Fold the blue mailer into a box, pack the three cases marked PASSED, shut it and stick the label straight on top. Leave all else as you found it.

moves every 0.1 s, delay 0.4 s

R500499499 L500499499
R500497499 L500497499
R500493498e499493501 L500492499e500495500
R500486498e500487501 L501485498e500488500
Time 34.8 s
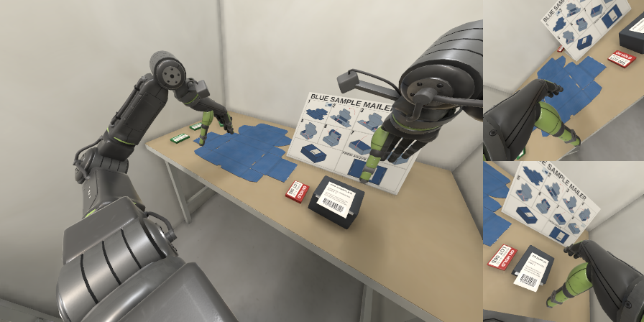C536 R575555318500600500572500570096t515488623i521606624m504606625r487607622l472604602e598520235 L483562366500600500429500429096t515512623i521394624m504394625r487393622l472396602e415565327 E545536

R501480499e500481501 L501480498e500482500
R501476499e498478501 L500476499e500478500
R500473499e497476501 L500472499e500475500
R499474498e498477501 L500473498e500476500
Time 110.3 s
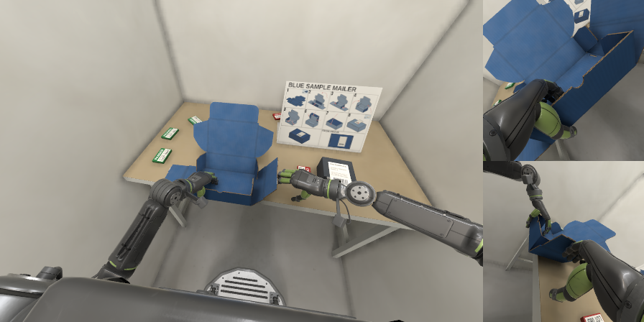C549 R541627325459588524424453544075t515502624i521592625m504592626r487592622l473591609e628578252 L469644334513599511459515410069t514495624i521411625m504412625r488410622l472409608e417626246 E507549

R465489514499487497500
R464495512499492497500m501501499e478498532
R468503509500496498500m500502500e481499525 Lm500483502
R476508506i500504500
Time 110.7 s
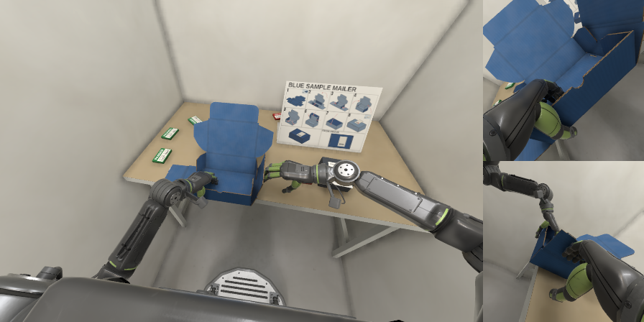C549 R530623330455588512414453522075t515502624i521592625m504591625r487592622l473591609e619583265 L470644334513599511459516410070t515496624i521411625m504412625r488410622l472409608e417626246 E507549

R484511504i500506500
R492508503i501506500 Lm499482502
Rm499502501
Ri500501500 Lm499482501
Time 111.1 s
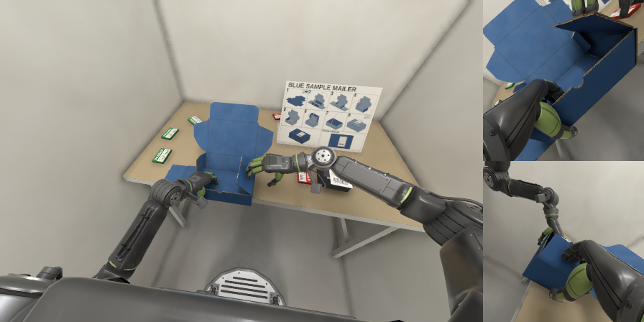C549 R518622333457590508411456515073t515502624i521588625m504591625r487592622l473591609e611583276 L469644334513599511459516410070t515496624i521411625m504412625r488410622l472409608e417626246 E507549

Ri500499500m499504502
R499504502i500498500 L499513501t500502500i500498500m499482501r500498500l500498499
L499504499
Ri500499500m499505501 L499492497t499503500m500491501r500498500e502500508
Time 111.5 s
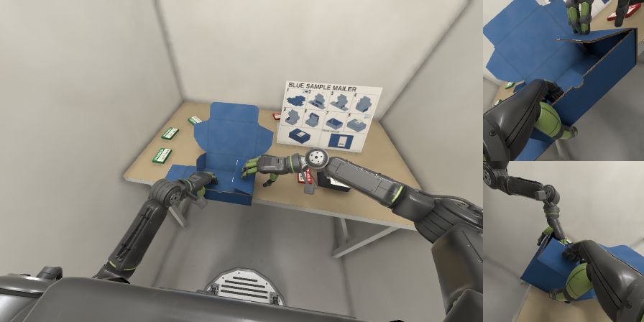C549 R516623334456590509412455515075t515502624i521594625m504590625r487592622l473591609e610584277 L469644334513599511459515410071t515496624i521411625m504409625r488410622l472409608e417626246 E507549

L498471497t500498500i500501500m500498499
L496452497t500489500i500505500m501508499
L492448500499501499500t500500499i500499500m501503499
L488453505498502497500t500503500i500498500m500511500
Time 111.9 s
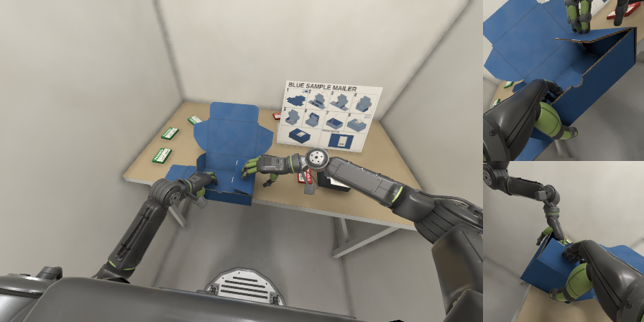C549 R516623333456589508412455515076t515502624i521592625m504592626r487592622l473591608e610584276 L469643332512599508459512410082t515498624i521409625m503392626r487408622l472407608e417626246 E507549

Rm500499500 L483467514497504492500m500511500
L477482523496506487500
Rm500498500 L474491528495507484500
Rm500498500 L473494530495507483500e497492517
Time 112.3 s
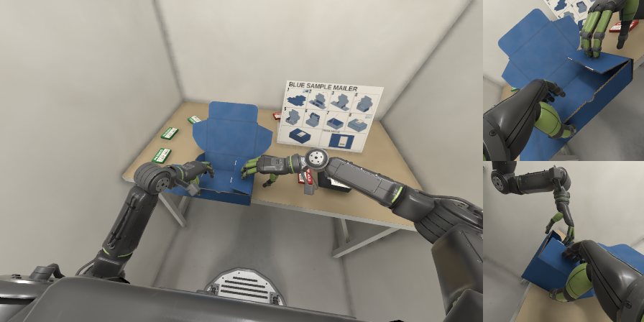C549 R516624333456590508412455515077t515502624i521592625m503595626r487592622l473591608e610584275 L466623333514599505458511410076t515495624i521409625m504398625r487408622l472407608e415622257 E507549

Rm500498500 L473494530496506483500
L474494530496506484500
Rm501498500 L479495525497506487500
Rm501497500 L485497518498504490500
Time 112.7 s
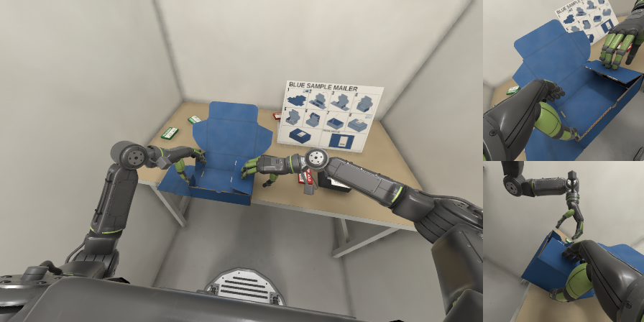C549 R516624333456590508412456515076t515502624i521592625m504594625r487592622l473591608e610584275 L458618342532595497453513413075t515498624i521409625m504408625r487408622l472407608e411619263 E507549

L492498509499502494500
hold
Rm500497500
L501499499
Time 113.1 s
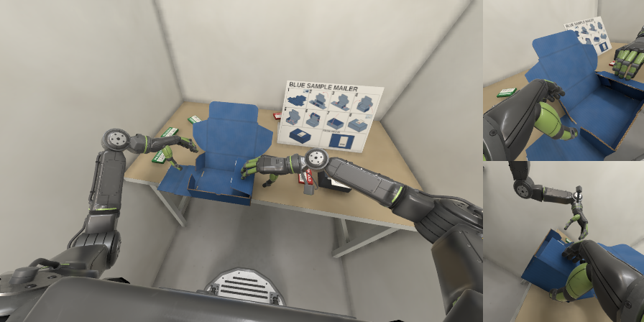C549 R516624333456590508412456515076t515502624i521592625m504593625r487592622l473591608e611584275 L448615354553584488449520417075t515498624i521409625m504408625r487408622l472407608e411614274 E507549

Rm500496500 Lt500498500i500502500m500503500r500502500l501502501
L502506504t500495500m500501500
L504513509t500498500m500502500
L508519510t500495500i500503500m500502500
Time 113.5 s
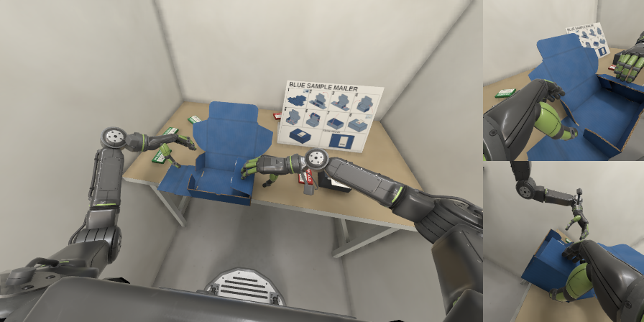C549 R516624333456590508412456515076t515502624i521592625m504593625r487592622l473591608e611584275 L448615355554583487449521417075t515498624i521409625m504408625r487408622l472407608e411613275 E507549

L511521508t500501500i500501500m500501500
L510519498501500499500
Rm500496501 L506514488504499498500i500499500
L501511479506499497500
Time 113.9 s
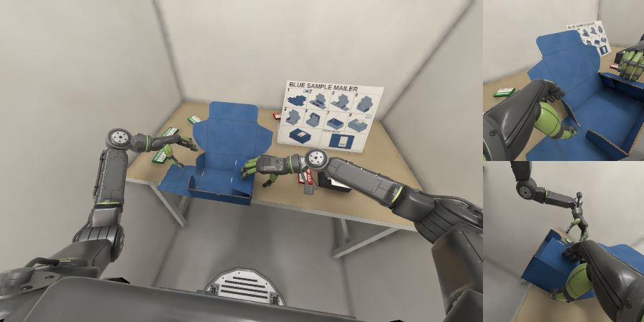C549 R516624333456590508412456515075t515502624i521592625m504592625r487592622l473592608e611584275 L449620358554583487449521417069t515495624i521411625m504410625r488410622l473409608e413614276 E507549

L498514473507500496500
L497514476505501497500m499505501
L497509483503500498500
Rm501498500 L498505491502500499500
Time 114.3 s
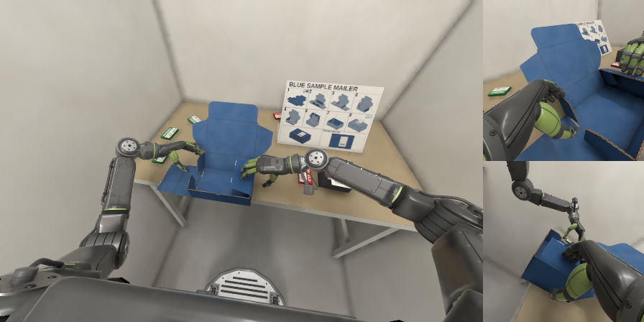C549 R515624333456590508412455515075t515502624i521592625m504592625r487592622l473592608e610584275 L452626357556582492450526417072t515496625i521411625m505407625r488410622l473409608e415617272 E507549

L500503496i499503500
hold
Lm500499500
Li498503501
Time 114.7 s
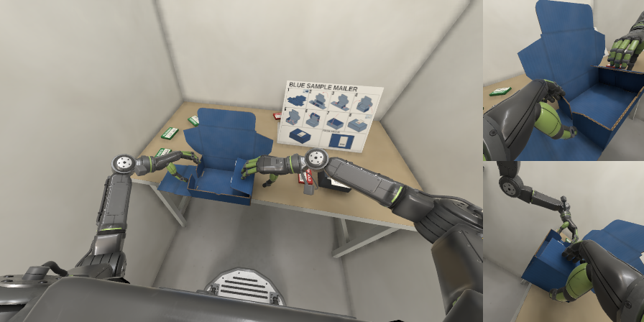C549 R516624333456590508412456515075t515502624i521592625m504591626r487592622l473592608e610584275 L451630349560580498451535420070t515496624i522409625m504411626r488410622l473409608e416622260 E507549

Rt500507501i500495500m500494500r500496500l500495501
R500503499499500499500t500514501i500488500m500488500r500488500l500488501 Lm501498500
R498504499499500498500t500513500i500488500 Li498503500m501498499
R495505500499500497500t500510500i500490500m499489500r500489500
R494507500499500496500t500505499i500497500m500497499r500495500 Lm501497500
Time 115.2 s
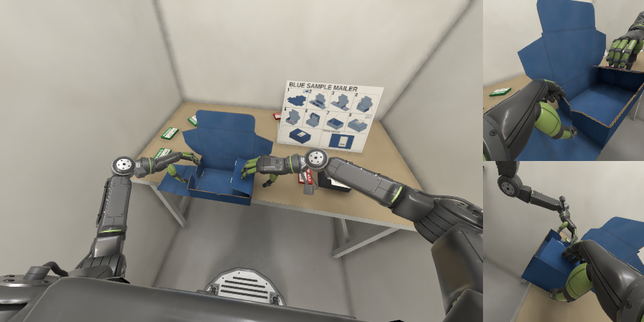C549 R516624333456590508412456515075t515502624i521592625m505591626r487592622l473592608e610584275 L451630348561580498451535420070t515496624i522410625m504412626r488410622l473409608e416622260 E507549

R494508500499500495500t501517497i499491499m500493499 Lm501497500
R495508499499500495500t502528493i499484497m500491498
R496508497497500494500t502524494m500491499
R498508496496500492500t499488502i501503501m500500501 Lm501496501
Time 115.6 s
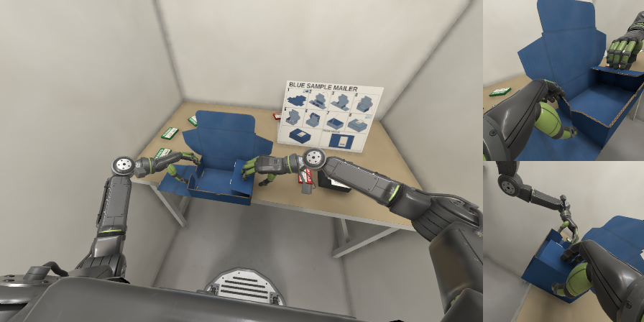C549 R514625333458591507411458515049t515516625i521579625m504581625r487579622l473579609e608584278 L451631348560580498451535420069t515496624i521411626m504412625r488410622l473409608e416622260 E507549

R497509494495499491500t499482503i501507501m500504502
R497511491495499490500t500480503i501509501m500505502
R500511489493501489500t500491501 L499498499
R503512486492502488500t501500500e495485510 L499494499m501495501
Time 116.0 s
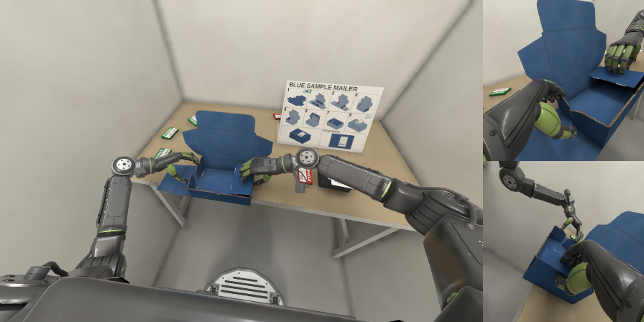C549 R512627333466594504408465516025t515532621i520571624m504573624r487578622l473580609e606581282 L451631348560580498451535420069t515496625i521410626m504412624r488410622l473409608e416622260 E507549

R502515487493503488500t500504500i500499500m500498500e492486511 L499482499499500502500i498504500
R498518491496503489500i500498500m500497500 L500471499500501503500
R494516494498503491500r501498500 L507473498501502508500i500499500m500501500
R495513497499502494500i500498500m500497499 L515483496501503513500i501497500m499503500
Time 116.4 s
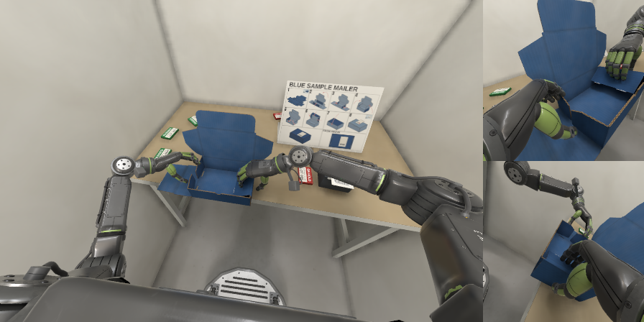C549 R512631330478597497404478517051t515513625i521579625m504580626r487578622l473580609e604578285 L451630348560580498451535420070t515496624i521410626m504411625r488410622l473409608e416622260 E507549

R498507499500501497500m500497499 L521490495501503516500e498495512
Rr500498499 L524492495502503518500i501499500e500495514
R501499499 L525494495502504518500e501494516
L524494495502504518500
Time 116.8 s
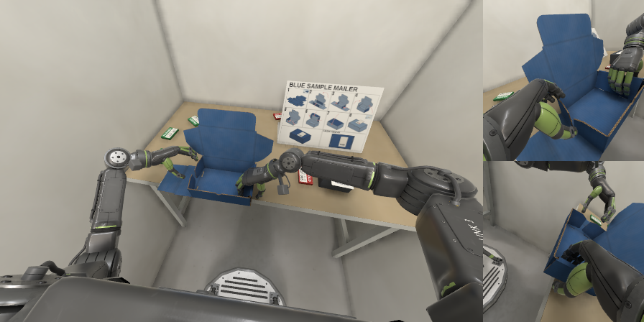C549 R511639326494599490403496523046t515517625i521578625m504578626r488578622l473580609e599574290 L452621348553585497447531421070t515496624i520413626m505408626r488410622l473409608e412619264 E507549

L524494495502504517500
L524495495502503517500
Rr500500501 L522501495502503516500
L519508496502503513500
